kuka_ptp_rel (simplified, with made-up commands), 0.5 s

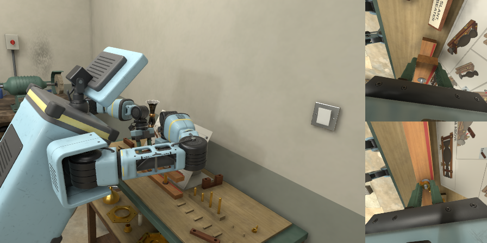R joints 125 23 -87 99 94 -94 162, 493 -66 920, 0 0 -100, 100 7 0, 20. L joints 119 43 -86 108 98 -76 -27, 494 127 891, -1 -32 -95, 100 -1 0, 44. Torso joints 352. Base. Camera -177 -1003 1487, 59 75 -30, 79 -60 7

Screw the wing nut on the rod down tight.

R: PTP_REL {A1 -0.54, A2 -0.01, A3 0.68, A4 -0.02, A5 -0.36, A6 -0.55, A7 -9.54}
R: GRIP(46.2)
L: GRIP(33.8)
